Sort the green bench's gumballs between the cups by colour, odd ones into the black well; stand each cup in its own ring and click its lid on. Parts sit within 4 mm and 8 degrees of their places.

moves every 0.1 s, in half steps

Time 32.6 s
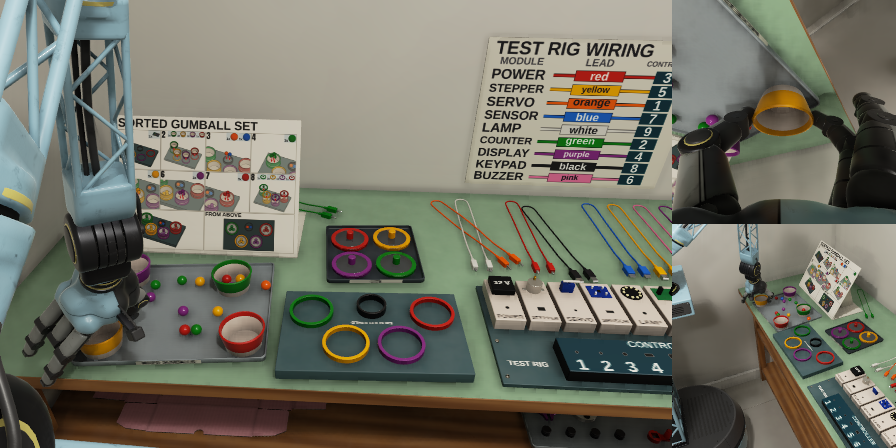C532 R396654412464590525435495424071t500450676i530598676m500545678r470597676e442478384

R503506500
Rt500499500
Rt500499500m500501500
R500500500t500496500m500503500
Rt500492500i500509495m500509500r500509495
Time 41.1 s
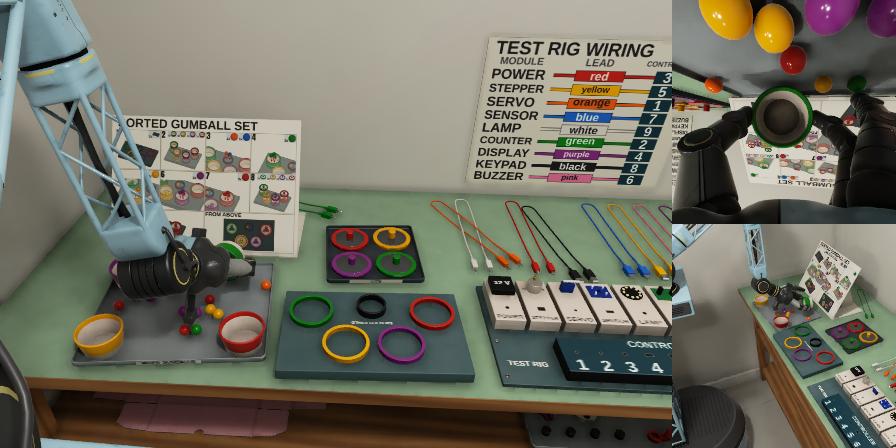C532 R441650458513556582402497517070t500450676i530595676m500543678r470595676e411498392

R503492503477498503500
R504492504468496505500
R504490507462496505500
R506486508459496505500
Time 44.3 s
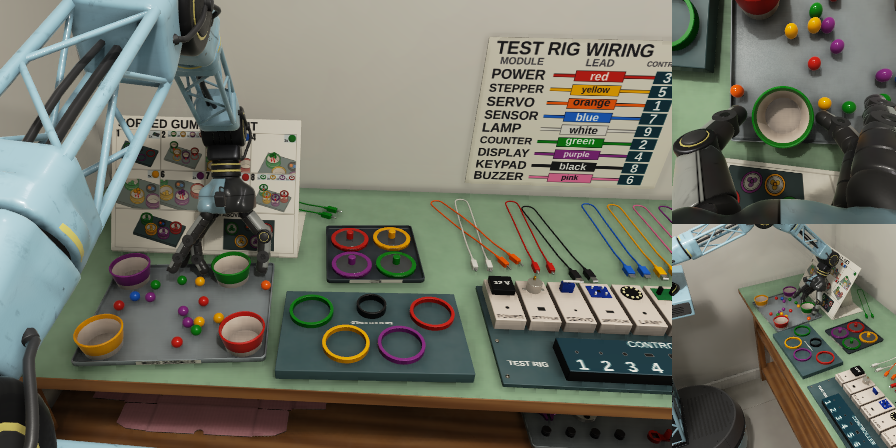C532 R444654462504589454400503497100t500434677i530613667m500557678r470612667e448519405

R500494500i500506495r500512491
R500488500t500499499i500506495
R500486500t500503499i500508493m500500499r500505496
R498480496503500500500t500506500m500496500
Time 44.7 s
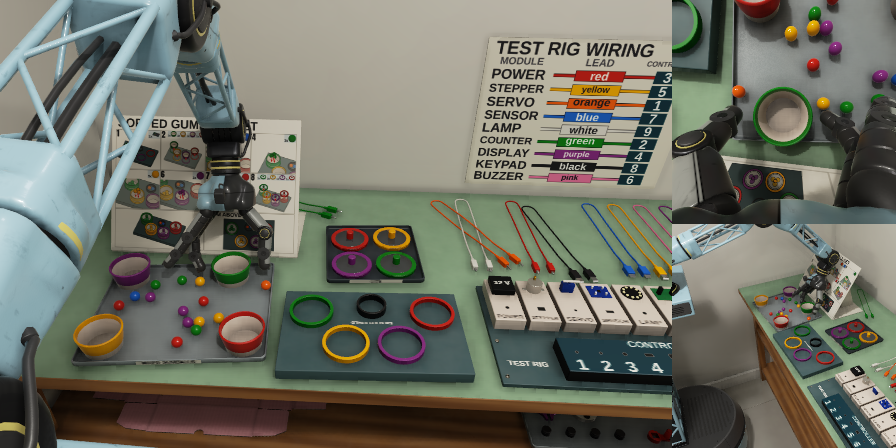C532 R444653462504589454400503496108t500430676i530617664m500561678r470623658e448517405

R495476490506500500500t500509500m500493500r500501499
R494476483510500501500t500510500m500490500
R491482480513500501500t500510500m500489500
R491488478513500501500t500508500m500489500
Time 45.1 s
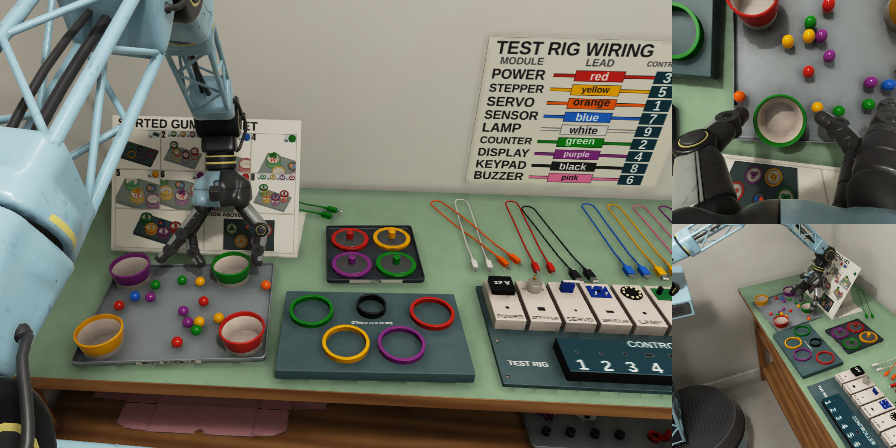C532 R443648459504592460400503497087t500441676i530621660m500552678r470623659e448508401

R491490478513498501500t500507500i500503497m500489500
R489492476514498502500t500507500m500488500
R489494476514500502500t500507500m500488500
R491494475514500502500t500509500m500488500
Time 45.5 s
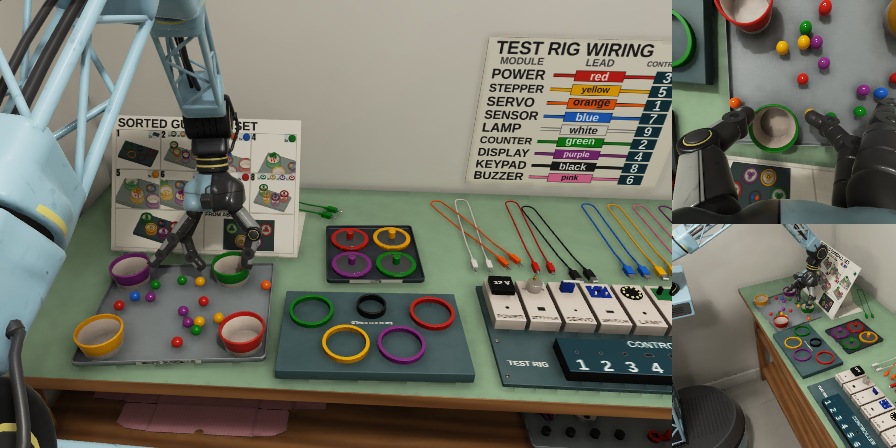C532 R440647455503595469400502496066t500449676i530621661m500538678r470623659e448498396

R491496475514498502500t500511500m500488500
R489496476514498502500t500512500m500495500
R488498475513500501500t500512500m500495500
R489498476513500501500t500512500m500496500
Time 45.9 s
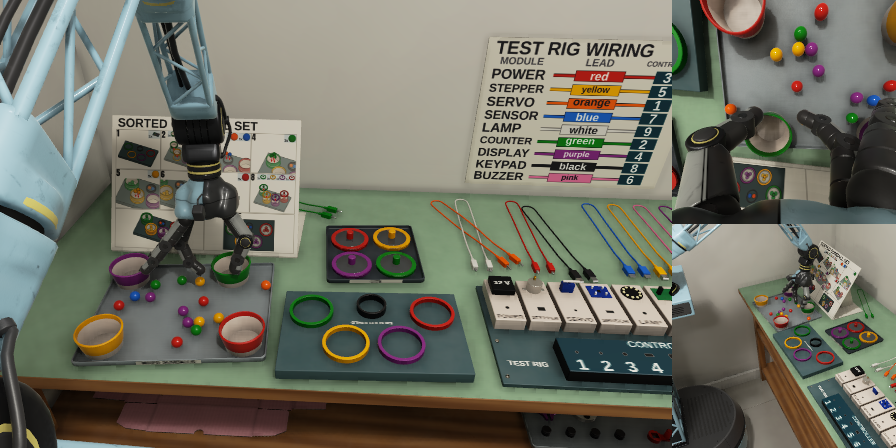C532 R438646450502598479400501496044t500461676i530621661m500528678r470623659e447490392

R491500475514498502500t500512500
R491500475516498501500t500503499m500495499r500501499
R491500475516500501500t500502500m500499500r500502498
R488502478513500501500t500503500
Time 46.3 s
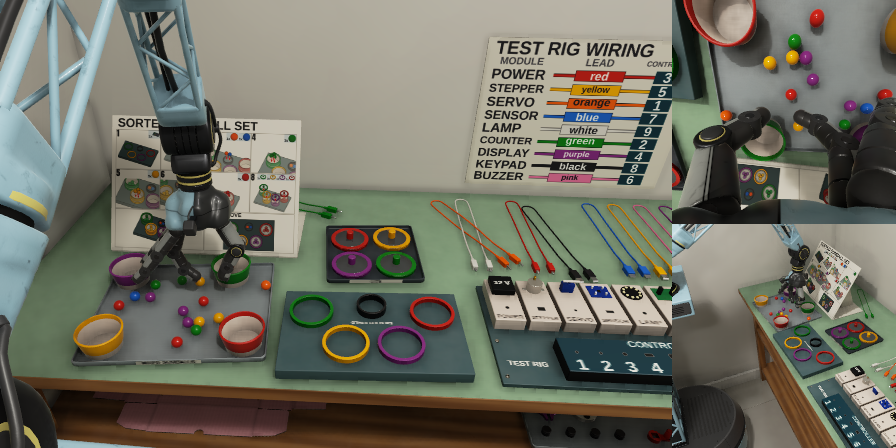C532 R436647445502599489400501495031t500469676i530621661m500523678r470622659e446483387

R491504478511498503500t500504499m500497499r500502498
R491504480511498503500t500501500m500501500r500503497
R494506483510500501500t500502500i500505496r500504496
R495508487507500501500
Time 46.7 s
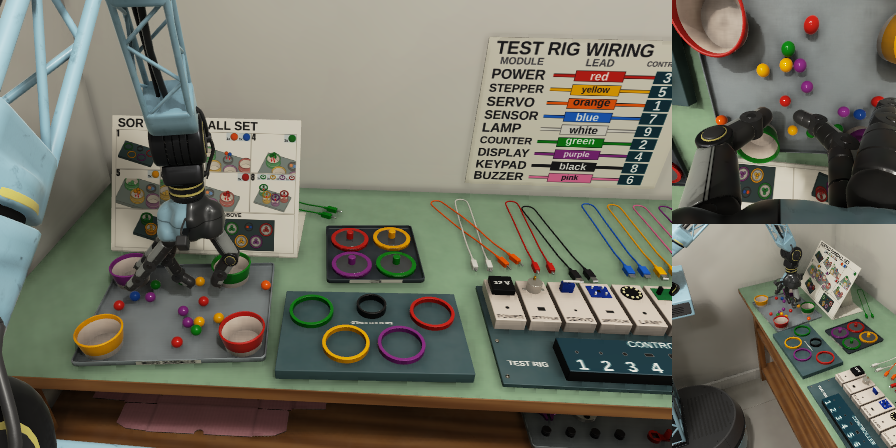C532 R434647442500600497400500495028t500472676i530621661m500523677r470622660e445479384

R497510494504500501500
R500508497503500500500i500501499
R500506500
R499504499
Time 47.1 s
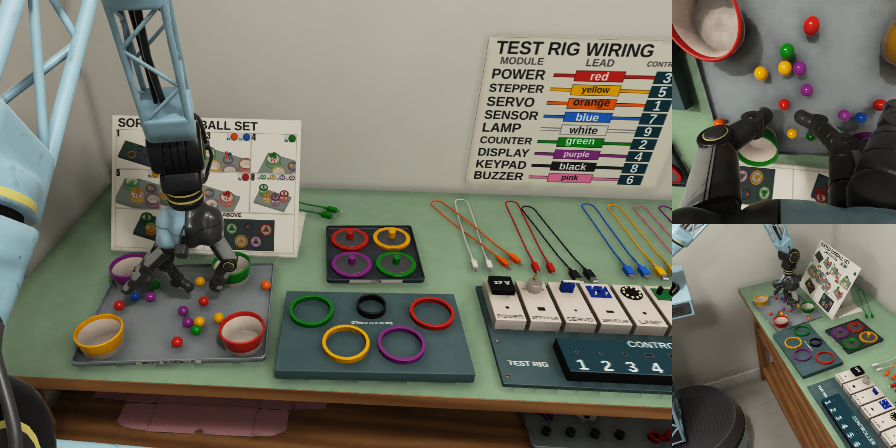C532 R434649440500600500400500495028t500473676i530625657m500524678r470622660e444479385

hold
hold
R500514500501500501500
R501530499
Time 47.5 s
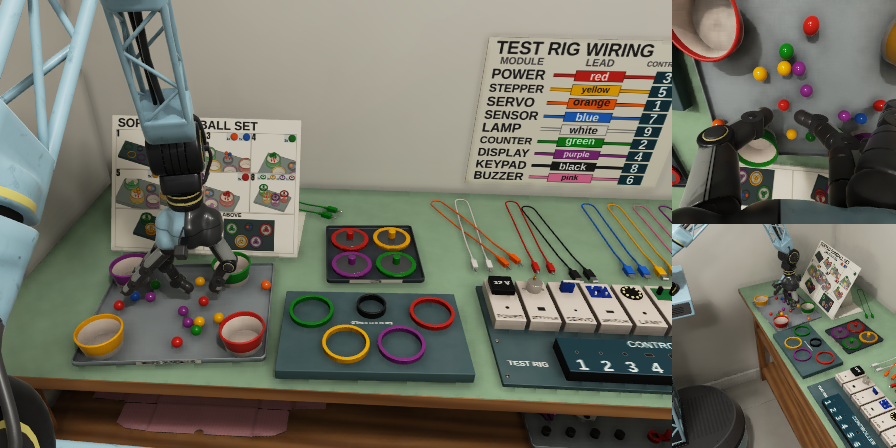C532 R434650440500600500400500495028t500473676i530625657m500524678r470622660e445480385

R501536499
R499530499t500502500m500499500r500503497
R499518499t500505500m500496500
R500510500t500505500
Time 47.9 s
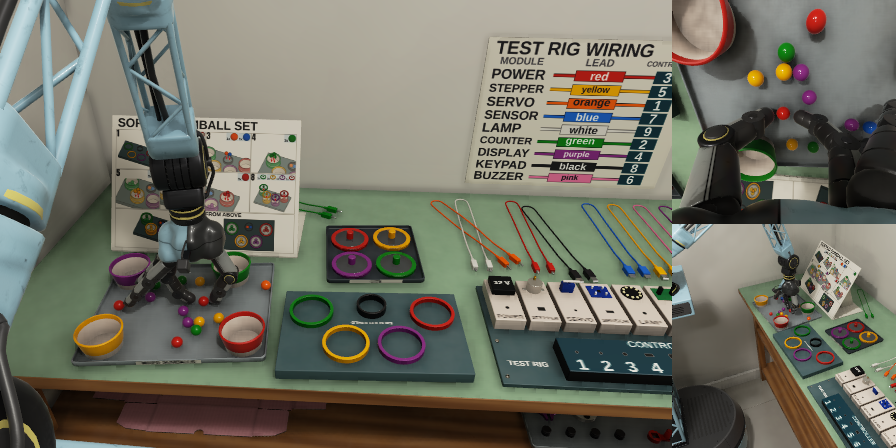C532 R434656440500600500400500495026t500474676i530625657m500524678r470621660e444484388

Rt500505500m500496500
Rt500505500m500496500
Rt500505500m500496500
Rt500501500m500499500
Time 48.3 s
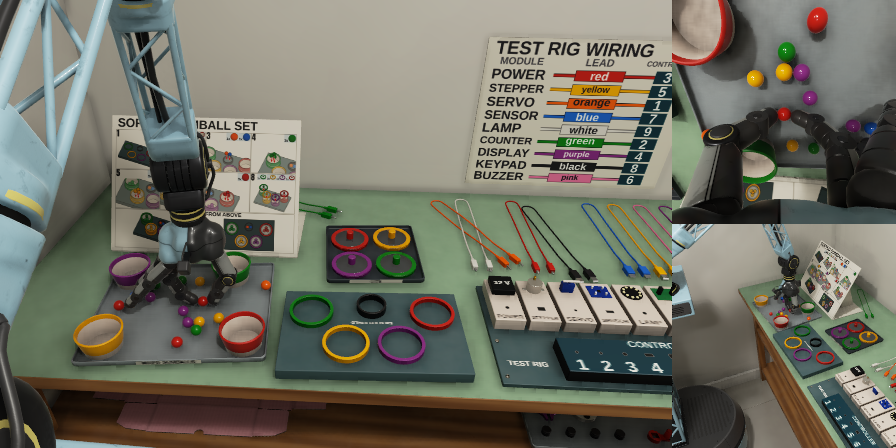C532 R434657440500600500400500495016t500480676i530625657m500519678r470621660e444485389

R501498499t500502499i500499501m500496498r500503497
R503482497t500505497i500495504m500491496r500499500
R510464490500502500500t500508496i500493506m500487495r500496504
R532452467500514500500t500508497i500493506m500489496r500494505
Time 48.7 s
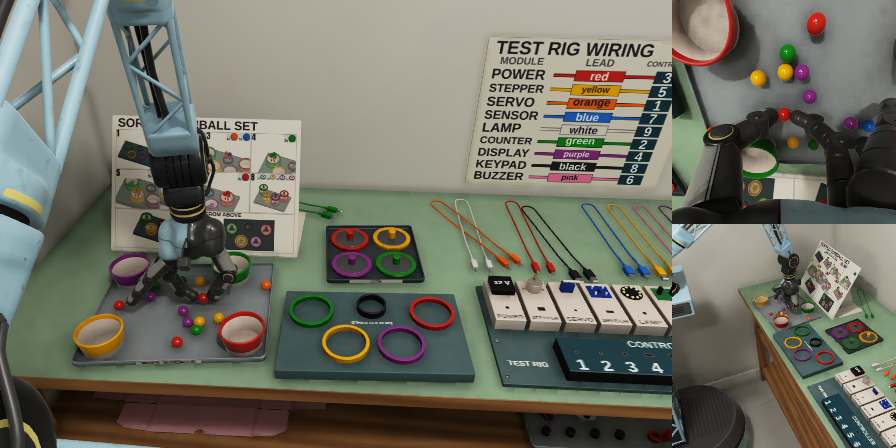C532 R435654439500600500400500495014t500481675i530621661m500518677r470617664e445482386

R555450442500528500500i500492506m500489496r500494504
R573458426500536500500i500492506r500494504
R580470419499538501500i500492506r500495504
R573484423497534500500i500492505r500493504e530466465
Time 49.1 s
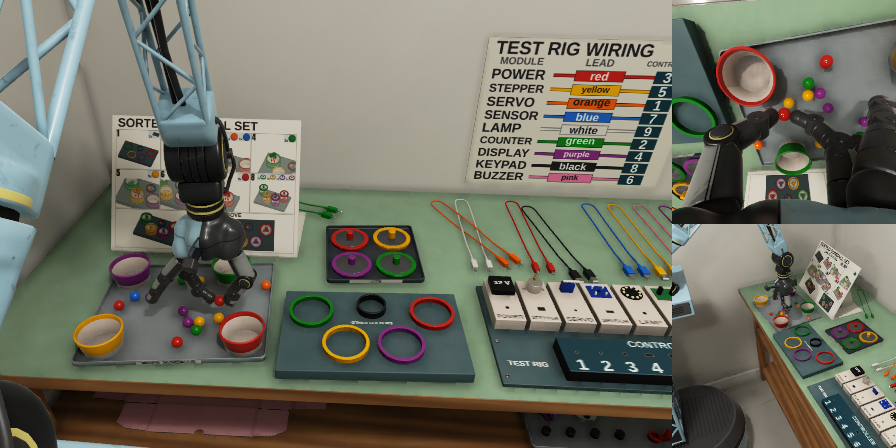C532 R448645426500600501402500518014t500481675i530612668m500518677r470610669e451471377

R562494435497528500500i500493505e522478477
R540506458499518499500
R522514477499510499500i500496502r500495503
R508512491i500502499r500494503
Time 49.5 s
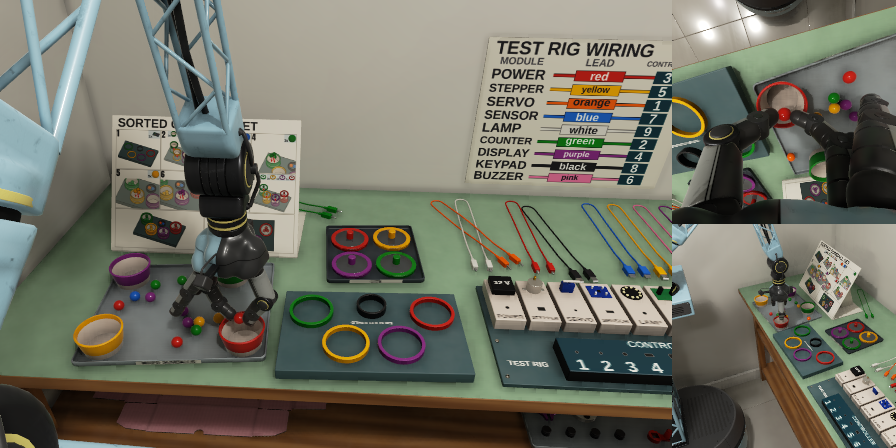C532 R457646416500600500405500532014t500481675i530604673m500518677r470603672e455468374

Ri500502498
R500500500500500500500i500499500
Ri500498501r500497501
R501502501t500505498i500498501m500491497
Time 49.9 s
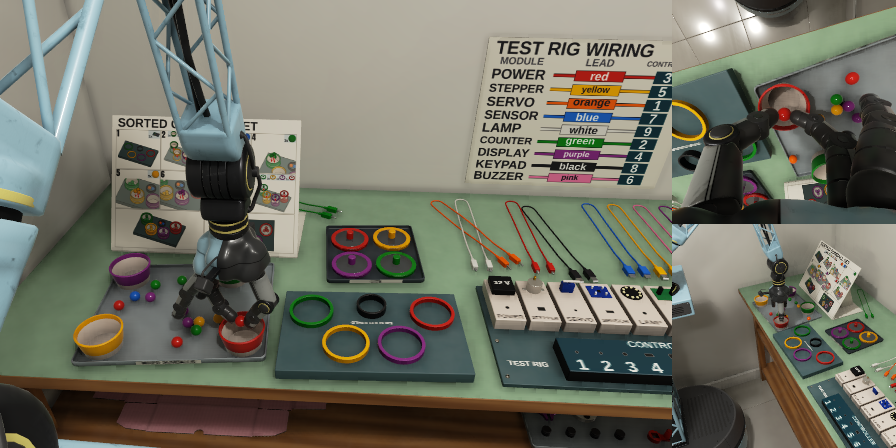C532 R458646415500600500406500533014t500481675i530604672m500518677r470597675e455469374

R501510501t500502499i500501500m500497499r500501500
R501516501t500499500i500502499m500501500
R499512501
R499504501t500499500m500501500
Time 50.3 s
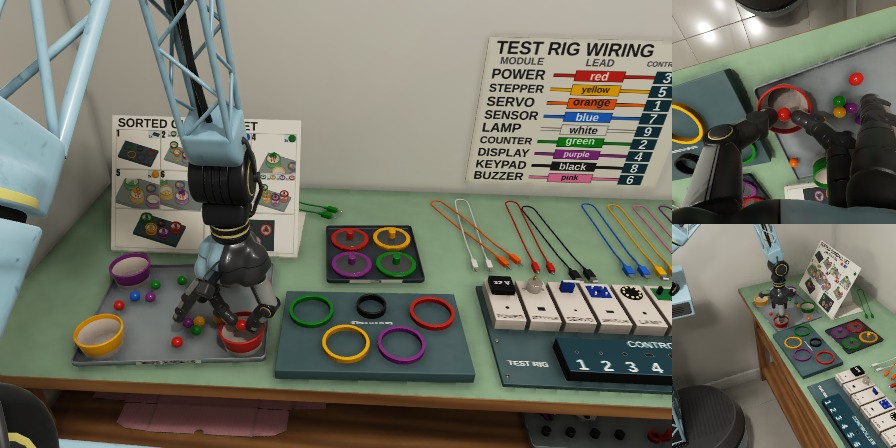C532 R458649416500600500406500533017t500480675i530606672m500520678r470598675e455471376

Rt500499500
Rt500497500m500503500
Rt500496500m500503500
R499496499t500496500i500505497m500503500r500507496
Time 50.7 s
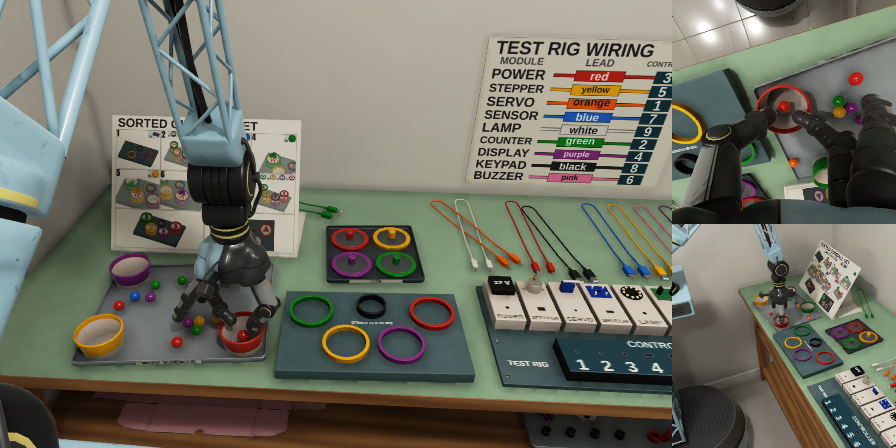C532 R458649416500600500406500533020t500478675i530606671m500521678r470598675e455471376

R490486499500504500500t500496500i500512492r500514491
R476476499500510500500i500514490m500501500r500515490
R443480496500520500500i500512491m500501500r500516489
R413490493500532500500i500506495r500513490
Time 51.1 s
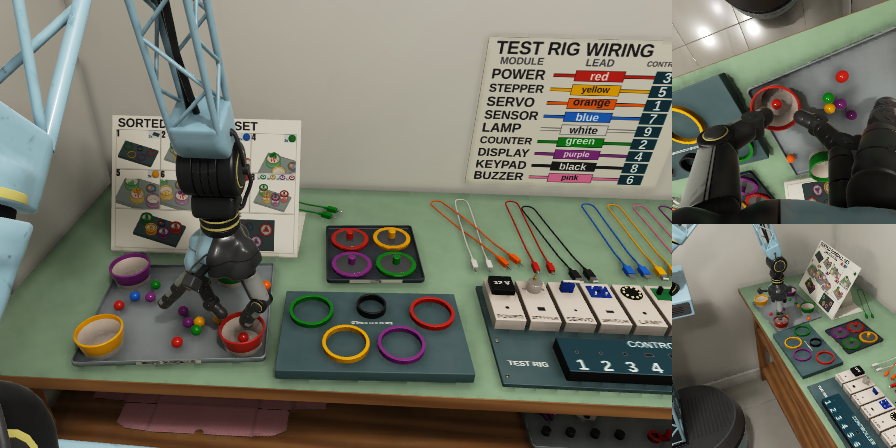C532 R452645415500600500408500540026t500474676i530619662m500524678r470614665e450468374

R401502491500538500500i500505496r500509493
R404506491500536500500r500505495
R422512492499530501500i500502498
R440516496499524501500
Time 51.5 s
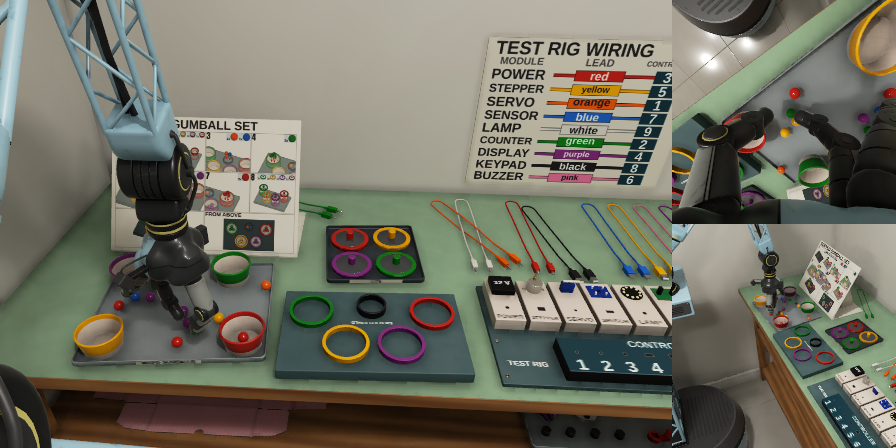C532 R435646414500600500420500560027t500474676i530623659m500524678r470623658e434468374

R466518498500514500500r500502499
R484518499500506500500i500503497
R496510499
Rr500499501
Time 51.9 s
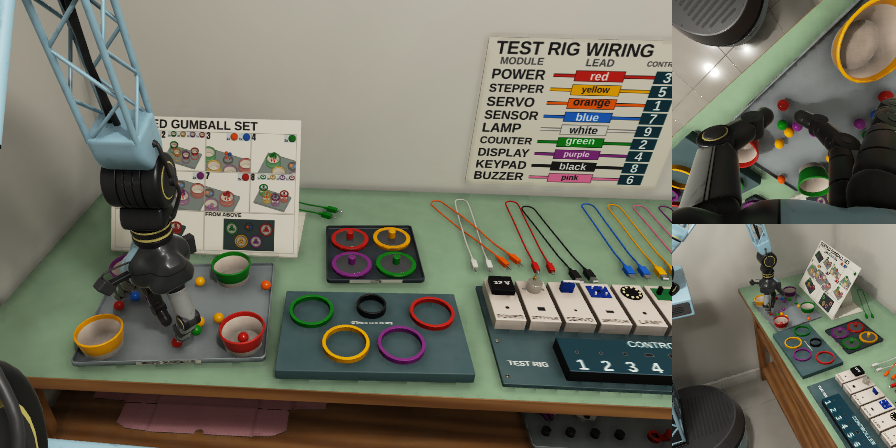C532 R429650413500600500426500567027t500474676i530622659m500524678r470626656e429471376

hold
R499500499
hold
hold
R501514499
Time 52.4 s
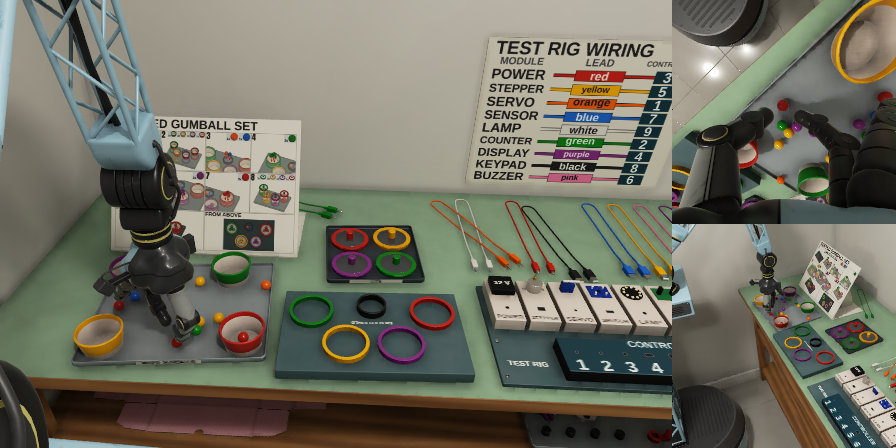C532 R428650413500600500426500567027t500474676i530622659m500524678r470625657e429471376

R501528499
R501534499
R501530499503500500500t500501500i500503498m500499500
R501520499t500504500m500496500
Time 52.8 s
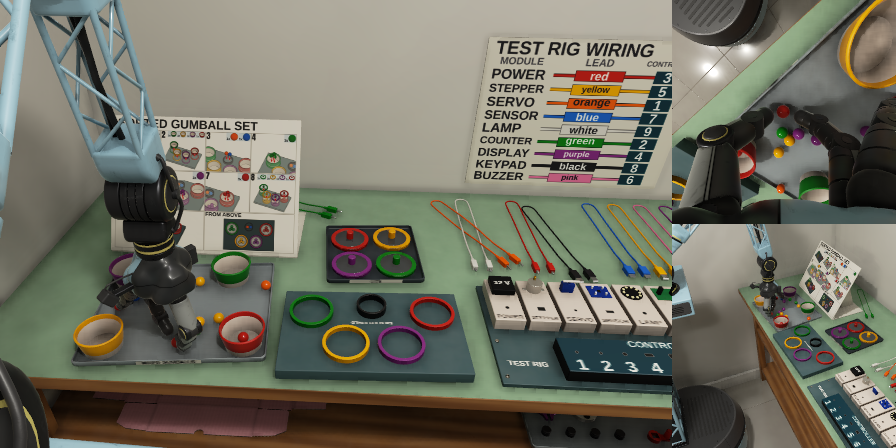C532 R428655413500600500426500567027t500474676i530623659m500524678r470625657e430475381

R500512500
Rt500504500m500496500
Rt500504500m500496500
Rt500504500m500496500
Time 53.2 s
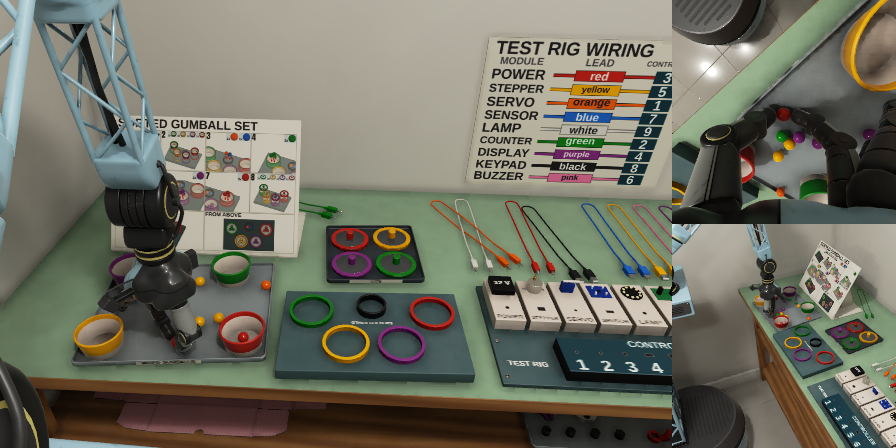C532 R428657413500600501426499567018t500478675i530624657m500519678r470625657e430476382

Rt500504500m500496500
R501496499t500501500m500498499
R501480499t500503499i500497503m500494498r500498502
R506460500t500506497i500493506m500489495r500494506
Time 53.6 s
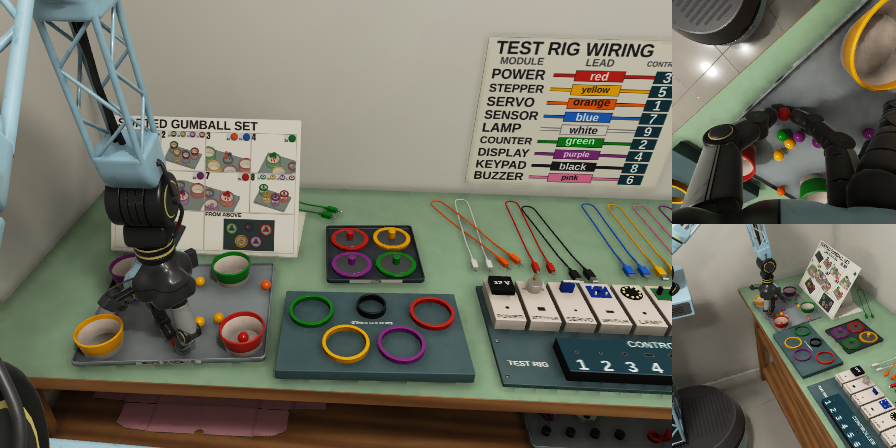C532 R429656413500600501426499567015t500479676i530624657m500518678r470624657e430475380

R528440502500496500500t500507497i500493506m500488495r500491508
R557432504497492500500t500508497i500492506m500488496r500492507
R588456506497490500500i500492506r500492506
R603488507497488500500i500492506r500492506e572494497
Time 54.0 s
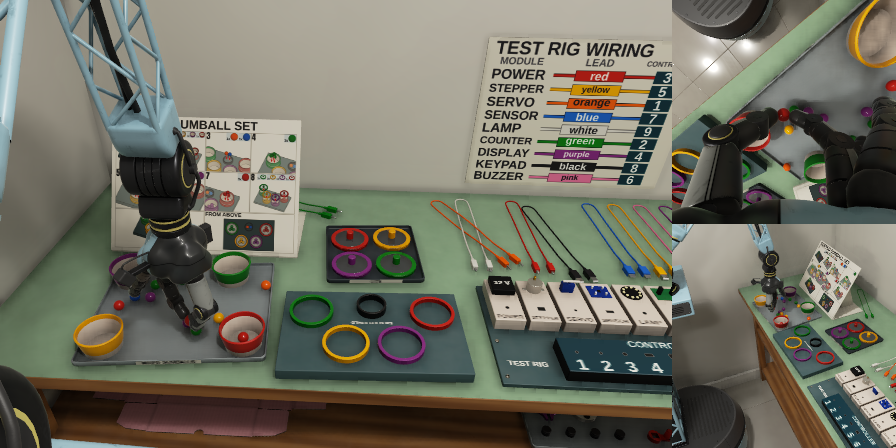C532 R439644414500600500422500563013t500480675i530615665m500517677r470614666e438466373

R599510509499488499500i500492505
R581510508500490500500i500492505r500498501
R554506504500494500500i500492505
R534504502500496500500i500492505
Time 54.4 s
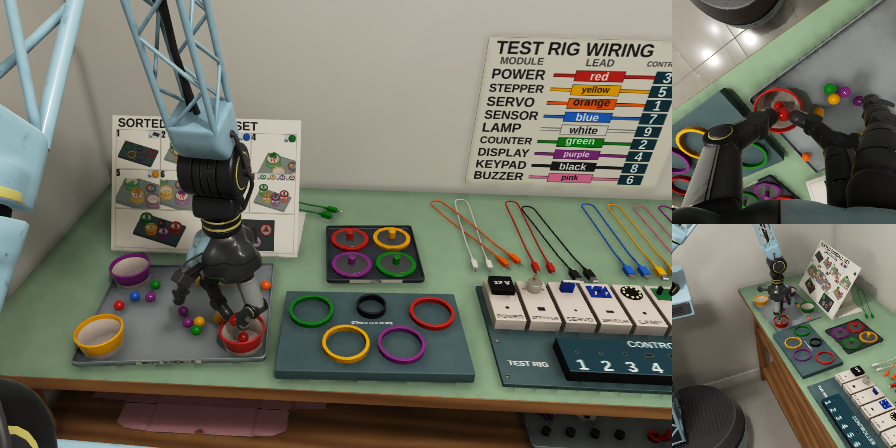C532 R456645415499600500418500557013t500480675i530605671m500517678r470607670e451468374

R516502501i500493504r500497502
Ri500496502r500495503
hold
Ri500498500r500498501
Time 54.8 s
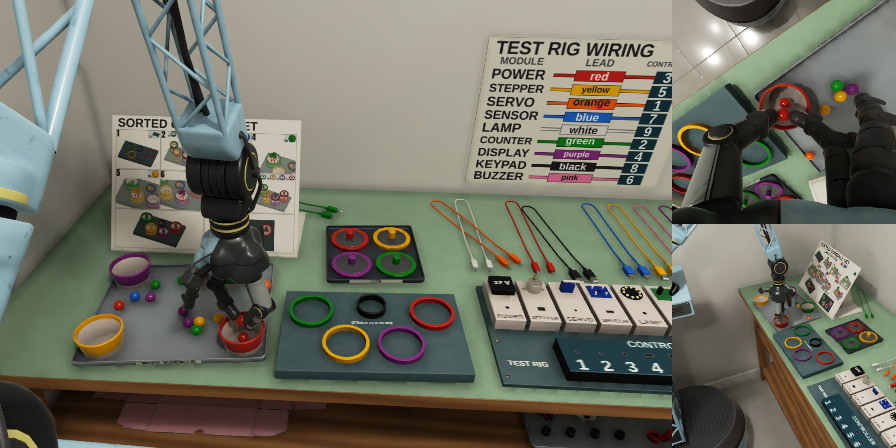C532 R458646415500600500418500557013t500480675i530599675m500517678r470604673e452469374

R500502500t500506498i500499500m500491497
R497510500t500502499m500497499
R497516500t500499500i500502500m500501500r500501500
R497512500
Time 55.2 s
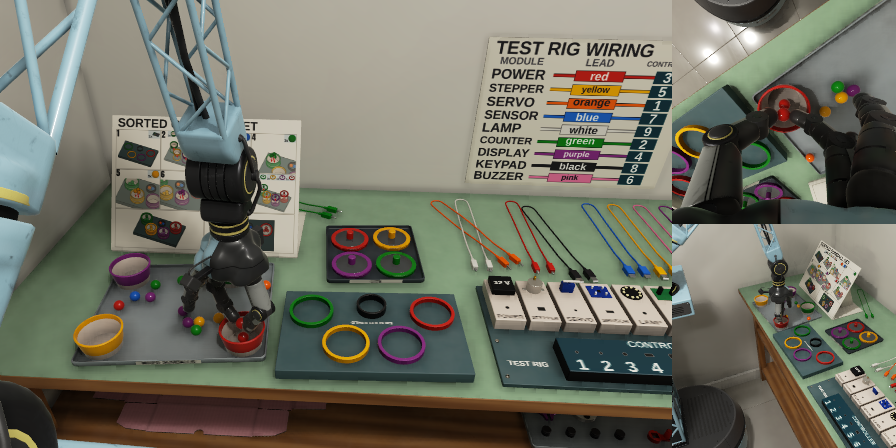C532 R457648415500600500418500557015t500479675i530598675m500518678r470604673e452470376

Rt500499500
Rt500499500i500499500m500501500
Rt500497500m500503500r500501499
Rt500494500i500508495m500506500r500505496
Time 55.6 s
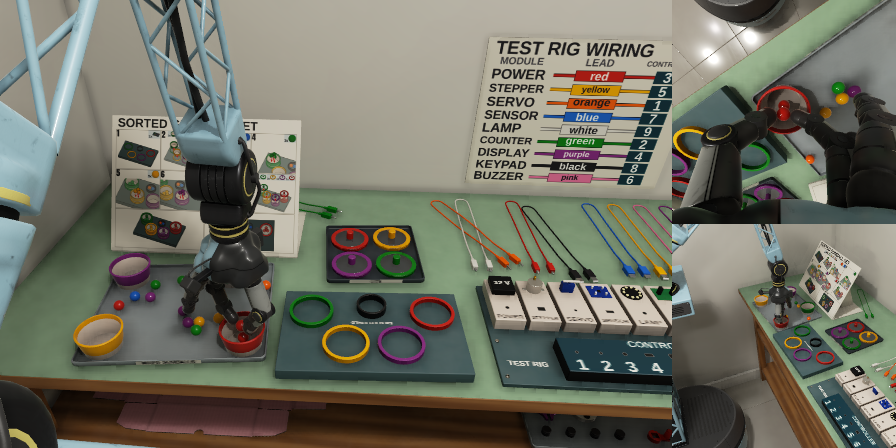C532 R457648415500600500418500557018t500478675i530598675m500520678r470604673e452470376

R499498501t500496500i500516490m500505500r500510493
R492488506500496500500t500497500i500516490r500520486
R479478510500492500500i500516489
R454480525500480500500i500512491r500512491
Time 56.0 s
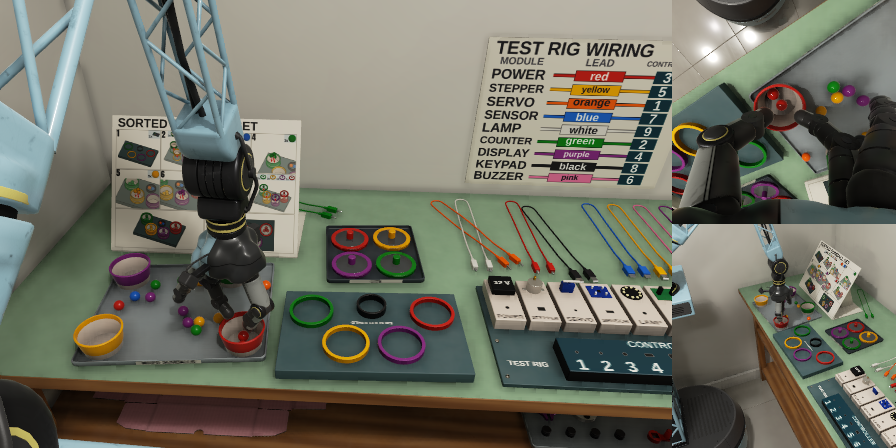C532 R455646417500600500416500554027t500474676i530616664m500524678r470617664e451469375

R430490539499468499500i500508493
R416500548499460499500r500504496
R414504548500460500500i500503497
R419506545501462501500i500503497
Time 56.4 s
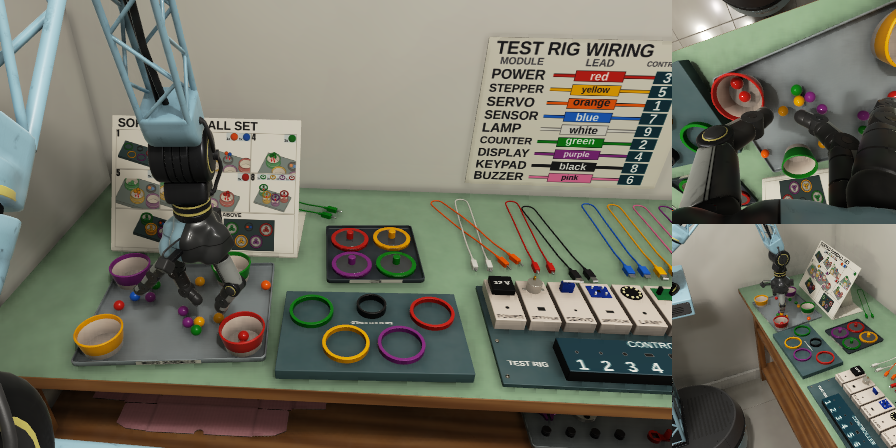C532 R440645425500600499405500531028t500473676i530620661m500524678r470623658e443471377

R429508540500466500500i500503497
R442514533500472500500i500503497
R455516524501478501500i500503497
R476516513501486501500i500503497
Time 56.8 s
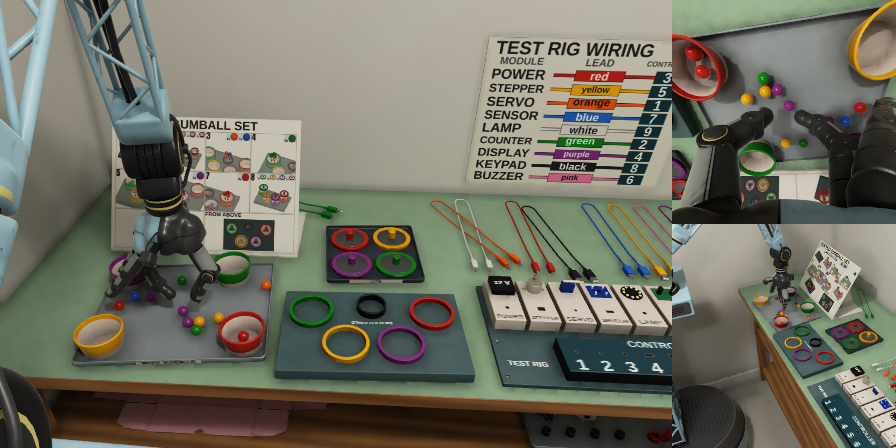C532 R427647432500600499401500511028t500473676i530619662m500524678r470624657e437475381

R489516506i500503497
Ri500503497
hold
R501500499
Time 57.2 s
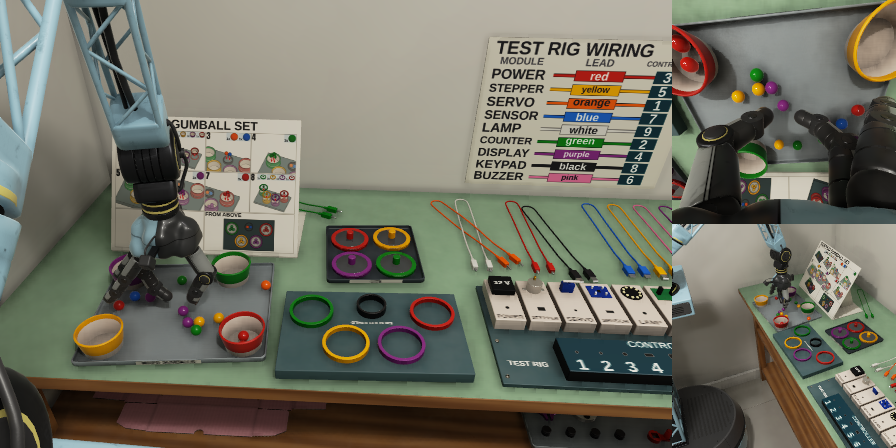C532 R426650433500600499400500508028t500473676i530616664m500524678r470624657e437477383

hold
R500500500500498500500
Ri500506495
R501506499500498500500
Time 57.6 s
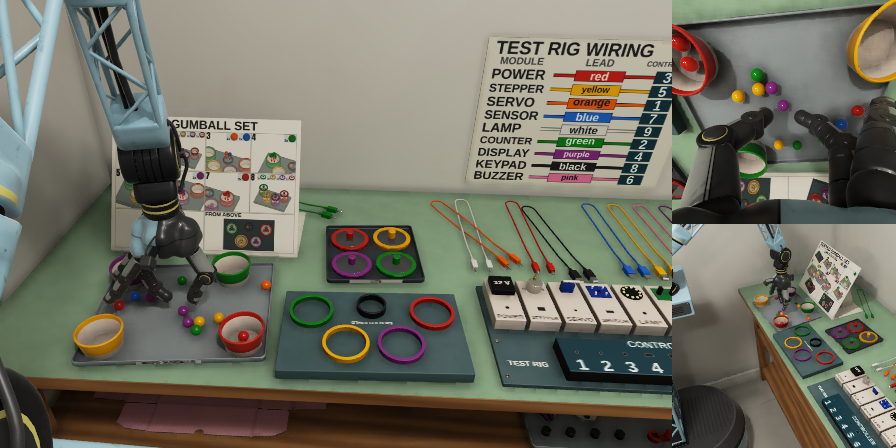C532 R426650433500600500400500507028t500473676i530616664m500524678r470624657e437477383

R501522499500496500500
R503532500500494500500i500505496
R503532500500494500500i500505496
R500522500t500503500i500506495m500496500
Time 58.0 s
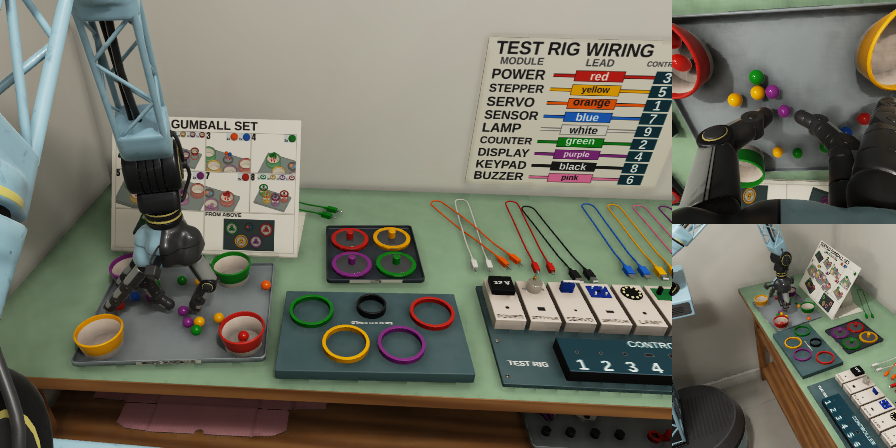C532 R426655433500600499400500504028t500473676i530621661m500524678r470624657e437481386

R500514500t500504500m500495500
R500508500t500504500m500495500
Rt500504500m500495500
Rt500504500m500495500
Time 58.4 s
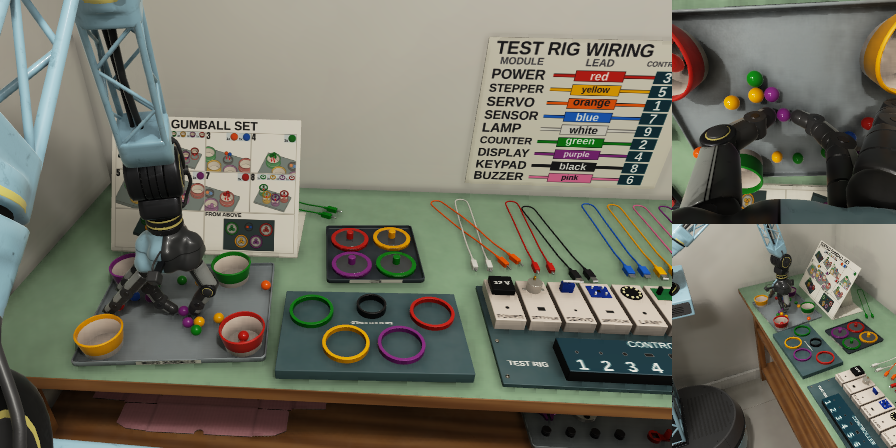C532 R426657433500600499400500503018t500477675i530623658m500519678r470624657e437482387

Rt500504500m500495500
Rt500501500m500498499
R499490501t500503499i500499500m500493497r500498502e490492493
R496472504t500506497i500496504m500489495r500493506e491480483
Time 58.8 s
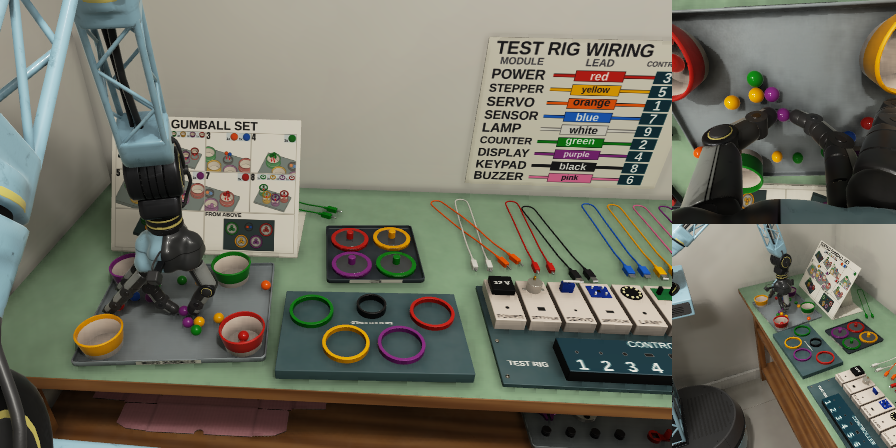C532 R426656433500600500400500503015t500479676i530623659m500517678r470624657e436482386

R476456516500502500500t500507497i500492506m500488495r500493506e485474481
R450450538500506500500t500508497i500492506m500488495r500492506e471480484
R424458560500510500500i500492506m500488496r500492506e455494493
R409470568500510500500i500492505r500492506
